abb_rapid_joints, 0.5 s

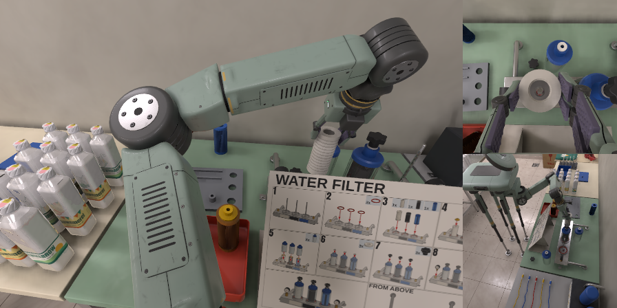R joints -26 114 68 106 90 96 -75, 698 -250 258, 50 -7 -87, -13 -99 0, 53. Torso joints 602. Base. Camera 243 -1 546, 79 -1 -61, -1 -100 0
MoveAbsJ [-26.0,113.6,68.3,105.9,90.4,96.0,-75.2], vmax, fine, tool0;
g_MoveTo 53.4;
Set_torso [602.3];
Set_base [0.0,0.0,0.0];

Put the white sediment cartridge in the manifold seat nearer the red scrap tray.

MoveAbsJ [-26.8,109.8,73.8,111.9,95.2,91.8,-79.4], vmax, fine, tool0;
g_MoveTo 48.7;
Set_base [0.0,-0.1,0.0];
